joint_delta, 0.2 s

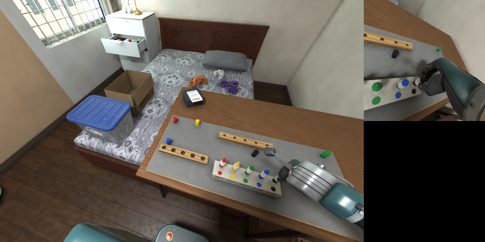R joints 36 74 -58 132 29 -84 94, 424 -290 903, 0 0 -100, 82 -57 0, 9, tips 15 32 125, 24 59 125, 5 54 124, -10 43 56, -22 42 51. Torso joints 727. Base. Camera 127 19 1446, 63 20 -75, 31 -95 0

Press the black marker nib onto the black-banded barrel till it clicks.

R500500500499501501500505t500497500i500502500m500503500r500500500l500500500 B500500500
